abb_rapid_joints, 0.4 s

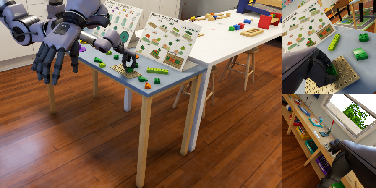R joints 40 -4 75 -51 -107 67, 574 -363 346, -3 -14 -99, 9 -99 13, 96, tips 15 -12 123, 26 105 124, 5 106 125, -16 106 122, -40 102 103. L joints -9 7 88 -28 -62 78, 397 403 35, 8 -3 -100, -44 -90 0, 26, tips 15 -24 124, 22 -65 126, 5 -65 125, -12 -42 56, -28 -39 51. Torso joints 621. Base. Camera 1041 -899 677, -34 80 -49, 90 42 6
T_ROB_R: MoveAbsJ [40.0,-3.9,75.3,-50.8,-107.0,67.2], vmax, fine, tool0;
T_ROB_R: g_MoveTo 96.0;
T_ROB_R: Set_thumb [15.0,-12.1,123.1];
T_ROB_R: Set_index [25.9,105.4,124.4];
T_ROB_R: Set_middle [5.0,106.3,125.3];
T_ROB_R: Set_ring [-16.1,106.2,121.7];
T_ROB_R: Set_little [-39.7,102.0,103.2];
T_ROB_L: MoveAbsJ [-8.7,7.2,87.6,-28.4,-61.6,77.9], vmax, fine, tool0;
T_ROB_L: g_MoveTo 25.9;
T_ROB_L: Set_thumb [14.8,-24.3,124.2];
T_ROB_L: Set_index [22.1,-65.2,125.6];
T_ROB_L: Set_middle [5.0,-65.3,125.1];
T_ROB_L: Set_ring [-11.7,-41.9,56.3];
T_ROB_L: Set_little [-27.5,-39.2,51.3];
Set_torso [620.6];
Set_base [0.0,0.0,0.0];

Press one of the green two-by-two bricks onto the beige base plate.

T_ROB_R: Set_thumb [15.0,-12.0,123.1];
T_ROB_L: MoveAbsJ [-8.6,7.1,86.6,-29.1,-60.6,78.6], vmax, fine, tool0;
T_ROB_L: g_MoveTo 11.0;
T_ROB_L: Set_thumb [18.0,-50.8,116.2];
T_ROB_L: Set_index [21.1,-51.4,121.5];
T_ROB_L: Set_middle [5.0,-52.7,120.1];
T_ROB_L: Set_ring [-11.4,-41.1,56.7];
T_ROB_L: Set_little [-27.3,-39.3,51.2];
Set_base [-0.1,0.1,0.0];
